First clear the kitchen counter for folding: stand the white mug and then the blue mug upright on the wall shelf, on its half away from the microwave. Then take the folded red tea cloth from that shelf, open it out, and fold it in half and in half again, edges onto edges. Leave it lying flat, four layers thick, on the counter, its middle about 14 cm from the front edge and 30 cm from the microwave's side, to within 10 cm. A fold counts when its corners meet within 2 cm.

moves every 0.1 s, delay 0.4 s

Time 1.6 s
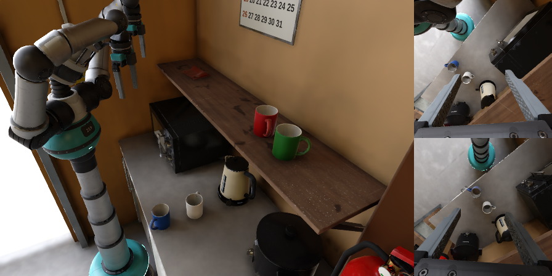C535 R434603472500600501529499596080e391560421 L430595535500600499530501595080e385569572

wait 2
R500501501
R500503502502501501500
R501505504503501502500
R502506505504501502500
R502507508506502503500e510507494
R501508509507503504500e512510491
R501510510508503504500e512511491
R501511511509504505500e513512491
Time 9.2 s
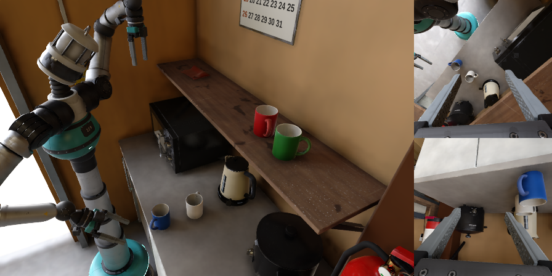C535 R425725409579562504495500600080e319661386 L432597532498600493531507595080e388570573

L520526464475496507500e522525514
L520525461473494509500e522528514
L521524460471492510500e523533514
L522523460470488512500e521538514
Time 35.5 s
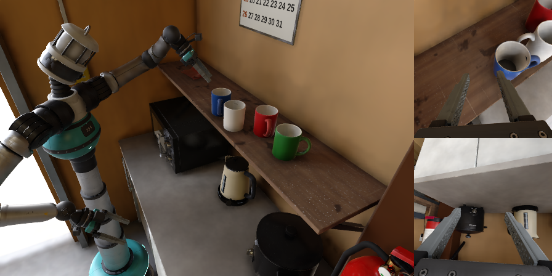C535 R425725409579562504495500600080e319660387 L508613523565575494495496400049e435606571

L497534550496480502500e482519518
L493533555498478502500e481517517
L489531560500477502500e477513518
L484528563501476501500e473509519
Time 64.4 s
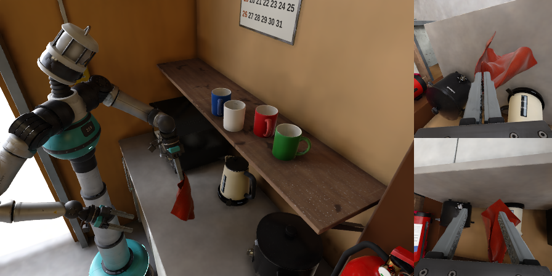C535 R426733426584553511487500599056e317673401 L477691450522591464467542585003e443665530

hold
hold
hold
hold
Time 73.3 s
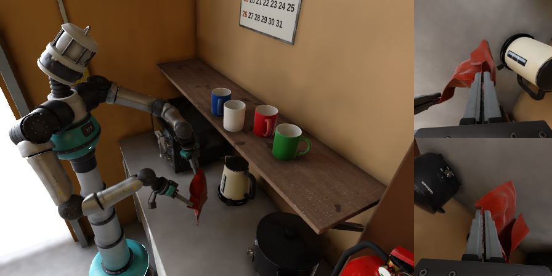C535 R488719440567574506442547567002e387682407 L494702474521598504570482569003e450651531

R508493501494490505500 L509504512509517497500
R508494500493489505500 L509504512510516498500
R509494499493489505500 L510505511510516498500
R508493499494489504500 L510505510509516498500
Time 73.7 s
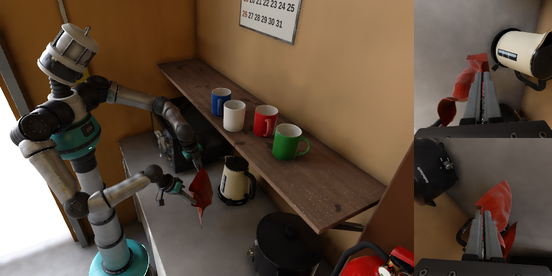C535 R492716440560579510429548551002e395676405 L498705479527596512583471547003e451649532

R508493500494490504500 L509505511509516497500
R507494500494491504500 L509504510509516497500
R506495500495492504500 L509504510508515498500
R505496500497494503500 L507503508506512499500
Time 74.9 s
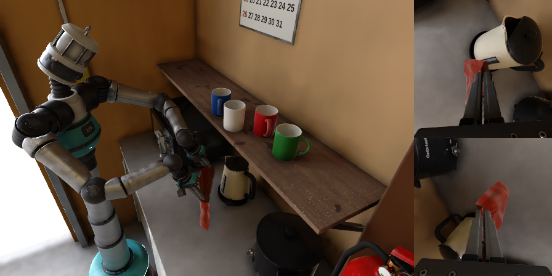C535 R499710440544589511410542515002e410663408 L507709490544587521590458486003e451647537

hold
hold
hold
hold
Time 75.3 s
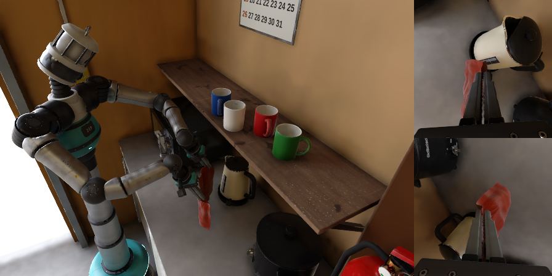C535 R499709440544589511410542515002e410663408 L507709490544587521590458486003e451647537

hold
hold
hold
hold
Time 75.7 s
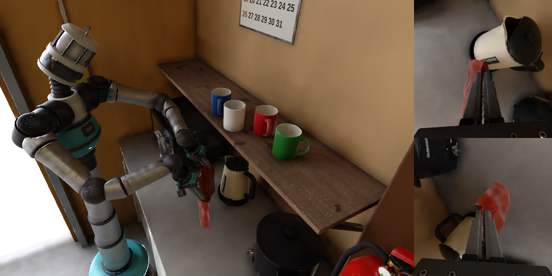C535 R499709440544589511410542515002e410663408 L507709490544587521590458486003e451647537

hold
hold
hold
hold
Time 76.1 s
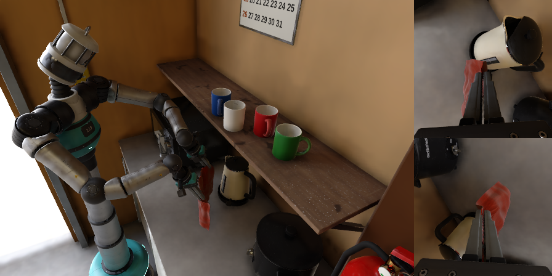C535 R499709440544589511410542515002e410663408 L507709490544587521590458486003e451647537

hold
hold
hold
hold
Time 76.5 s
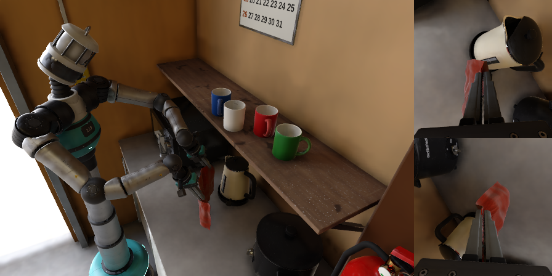C535 R499709440544589511410542515002e410663408 L507709490544587521590458486003e451647537

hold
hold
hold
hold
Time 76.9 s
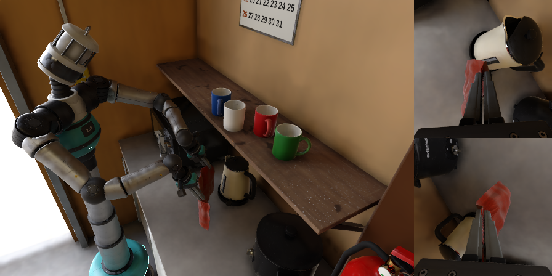C535 R499709440544589511410542515002e410663408 L507709490544587521590458486003e451647537

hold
R500501497 L501501504
R499501495 L502501507
R499501494 L502501509
R499501494 L501501508
hold
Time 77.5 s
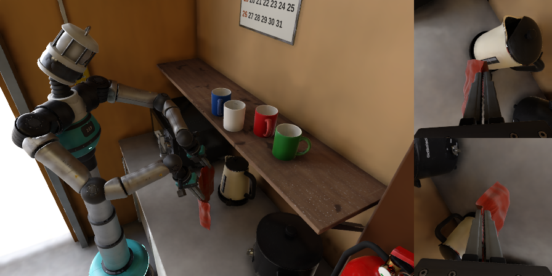C535 R499709440544589511410542515002e410663407 L507709490544587521590458486003e451647538

hold
hold
hold
L500500501
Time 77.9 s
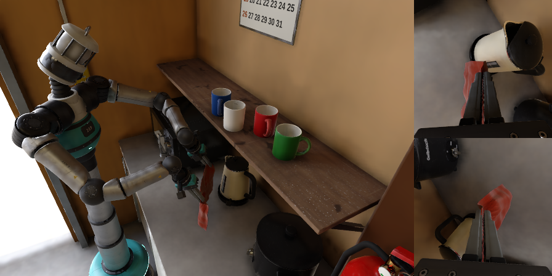C535 R499710438544589511410542515002e410663406 L508710493544587521590458486003e450647540

hold
hold
hold
hold
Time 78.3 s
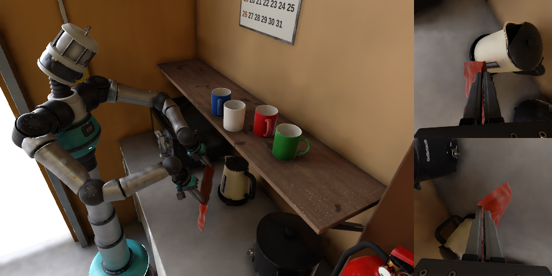C535 R499710437544589511410542515002e410663406 L508710493544587521590458486003e450647540

hold
hold
hold
hold
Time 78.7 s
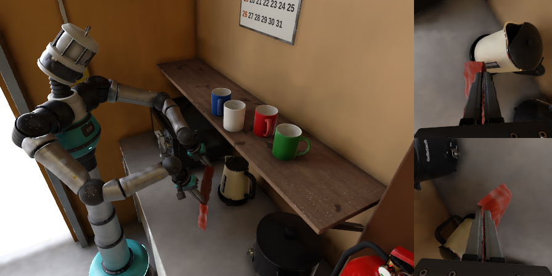C535 R499710437544589511410542515002e410663406 L508710493544587521590458486003e450647540

hold
hold
hold
hold
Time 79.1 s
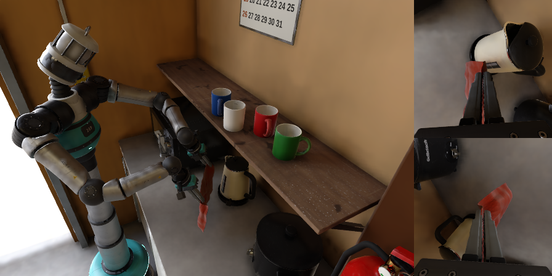C535 R499710437544589511410542515002e410663406 L508710493544587521590458486003e450647540

hold
R504507498 L504507499
R508515497 L508516497
R510524497 L509525496501501500500
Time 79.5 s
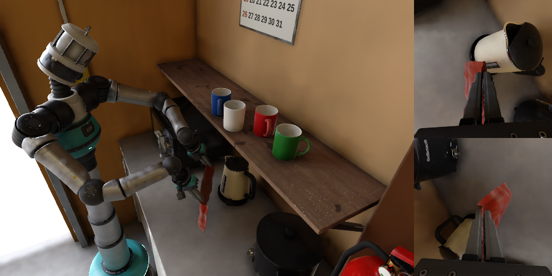C535 R499710437544589511410542515002e410663406 L508710493544587521590458486003e450647540

R508530498 L507530496
R496531500 L495530499
R483528503 L483528502
R475525504499500498500 L475525503499500498500e493510510
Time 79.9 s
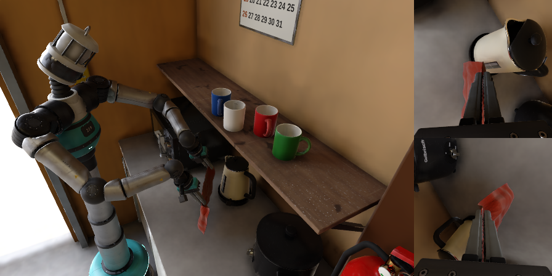C535 R501714437544589511410542515002e410663408 L510714492544587521590458486003e450648538

R473523505 L473522503499500498500
R472522505500500498500 L472522504499500498500
R472522505500500498500 L472522504500500498500
R473522505500499497500 L473522504500500497500
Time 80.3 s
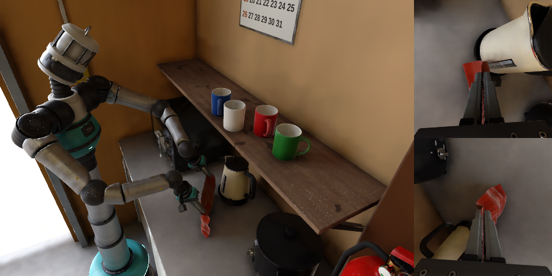C535 R498727437544589510411542515002e408668410 L507727492545587521589458485003e448654535

R473522504500499496500 L473522504499501496500
R474522504499500495500 L474522504499501495500
R474522505499500494500 L474522504499500494500
R474523505499500494500 L474522504499500494500
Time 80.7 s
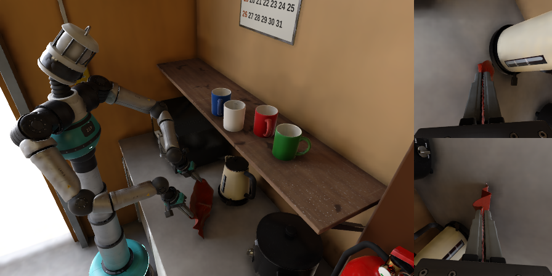C535 R486737439547588510412546514002e397676406 L495737494548585520588454486003e445659540

R474523504500500494500 L474522504499500494500
R475522504500500494500 L474523504499500494500
R475522504499500494500 L473523503499501495500
R474522505499500495500 L473522503499501495500
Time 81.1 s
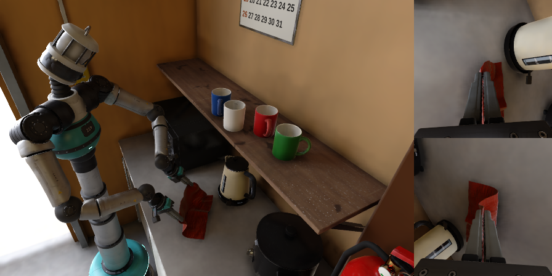C535 R474747441554584509416553514002e385682404 L483747496554582519584447486003e439665543

R475521505499500495500 L474521504499500495500e487514496
R479517503499500496500 L478517504499500496500
R484513502499500497500 L484512502500500497500
R491507501500500498500 L492507502
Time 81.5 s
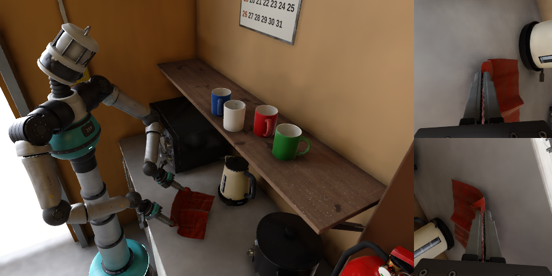C535 R461758443561579508421560513002e369688406 L471758498562577517579440487003e431674544

L498502501500500499500
hold
hold
hold
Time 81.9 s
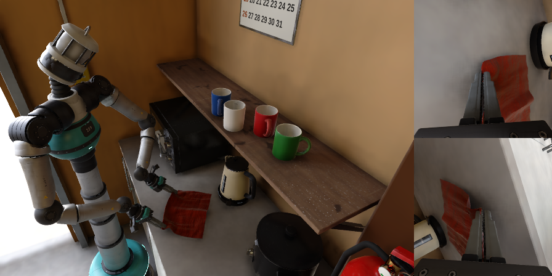C535 R454764444565576507424564512002e363690408 L463764499565574517576436487003e428678542

hold
R497500503500501500500 L499499502500501500500
R494500506500502500500 L498498504500502500500
R491499509500504500500 L497497507500503500500
R490499510500504499500 L497496509500504500500
R489500510500504499500 L496495509500505500500
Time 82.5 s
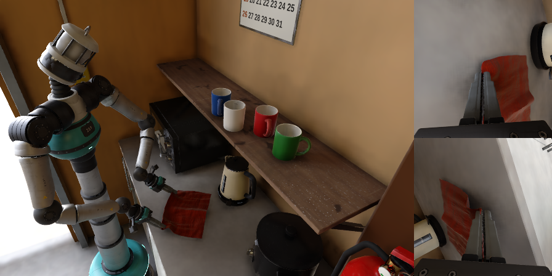C535 R454764444565575507424564513002e362690408 L463764500566574517576436487003e427678542

R489500510500504500500 L496495509500505500500
R490499508500504500500 L497496508
R492499506499503500524 L498498506500502500524
R496500504 L499499502500502500500
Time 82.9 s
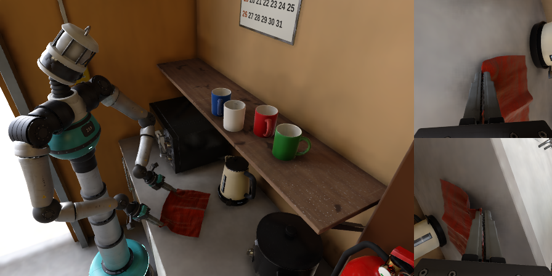C535 R451764447566575504425564516002e358692412 L462763502566574514575436484003e427677546

hold
hold
hold
hold
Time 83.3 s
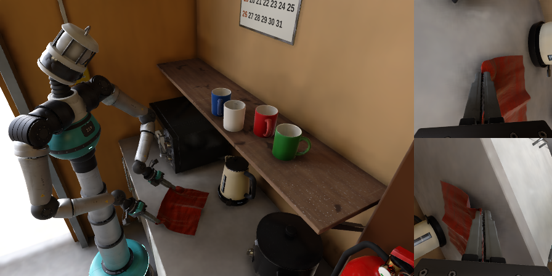C535 R446763451566575500426564520004e354693417 L461761506567574511574436481006e427674551

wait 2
R498499500 L499500500
R493497502 L493497502
R486494504501500500503 L486493504500500500503
R481486505501500502500 L482486505501500502503
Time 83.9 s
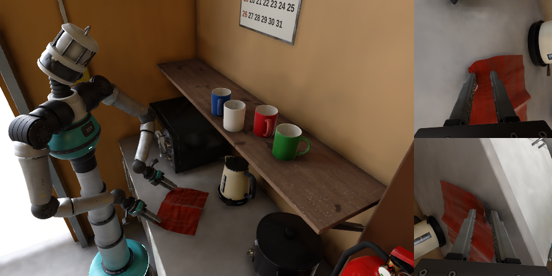C535 R446764452566575500426564520026e354693417 L461761506567574510574436480027e427674552

R482477505501500505507 L483479504502500505506
R496470501503501511500 L498473501503499511500e513480511
R512466496504501516506 L514470498504499515507e521473507
R525466493505499517500 L526471495505500517500e524472502
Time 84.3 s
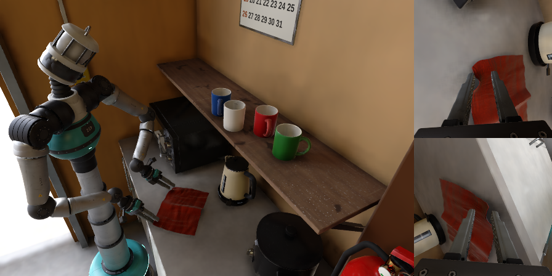C535 R441760453565576501425563520029e349693416 L456758507566575511575437479030e426673554

R530470492507499517506 L532475494504500518505
R536476490508499517500 L538479494504500518500
R542482489509499516505 L543483494504500517506
R546485488510499515500 L546486493503500517500
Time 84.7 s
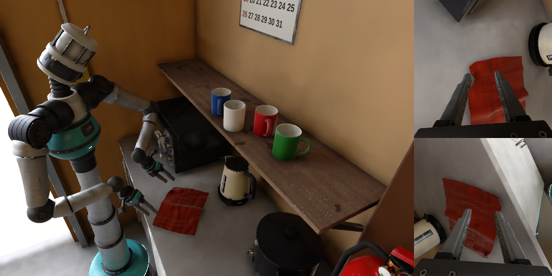C535 R442748452551586504416549524042e354691411 L457747507552584514584451477043e431666557

R545486487511499515505 L545487494503500517505
R542486489510499513500 L541487494503500516500
R538486490509499512500 L537488495503500514500
R530489491507500510500 L529490497502500511500
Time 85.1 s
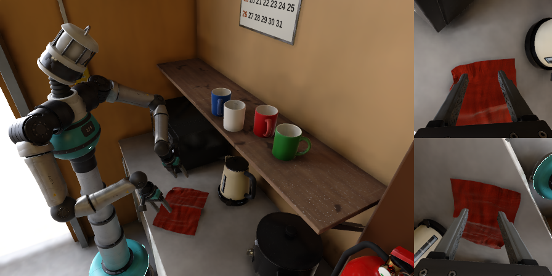C535 R459738448529594516407524527053e377687409 L475738504530593520594476474054e440656554

R521493493504500507500 L521493498502500507500
R511497496502500503500 L511496500501500504500
R504499498501500501503 L504498500
hold
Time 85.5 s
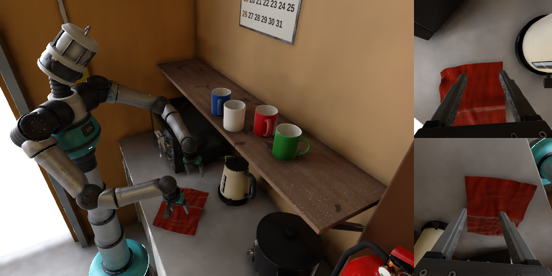C535 R478731443508594532404500526058e405672414 L494732501506597523597500474059e449651536

hold
hold
hold
hold
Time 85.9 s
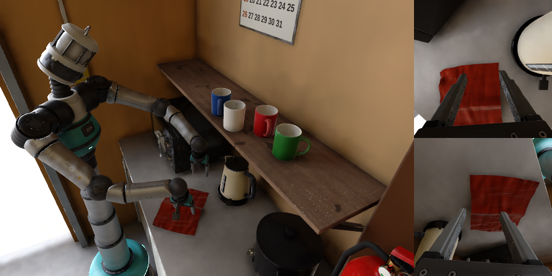C535 R481730442505594535404496526061e410668416 L497730501502597524596504474059e450651532

Le498504500
Le495511500
Le492517500
Le491519499
L499500500e491518497
Le491517495
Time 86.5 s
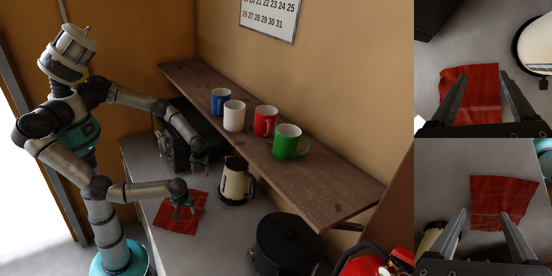C535 R481730442505594534404496526061e410668416 L497730501503597524596504474059e450652532

Le490518493
L500501501501500500500e490517492
Le490516491
Le490515490
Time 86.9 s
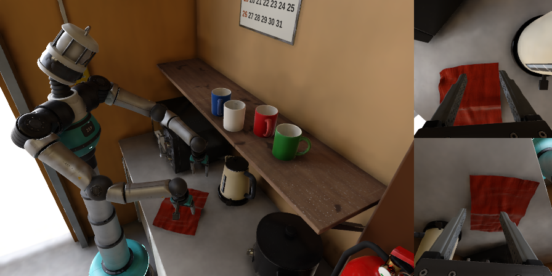C535 R481731442505594534404496526061e410668416 L497730501503597524596504474059e446659532

L499500500e490514489
Le490513487
Le490512486
L499501500e490512484
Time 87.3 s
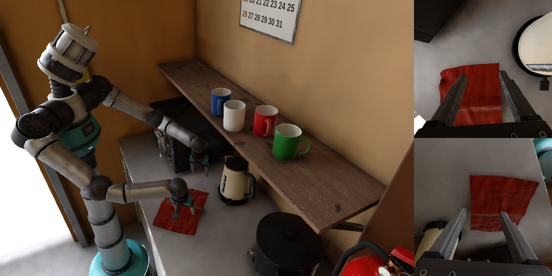C535 R481731442505594534404496526061e410668416 L497730501503597524596504474059e442666528

Le490510483
Le491508482
Le492507482
Le493505483
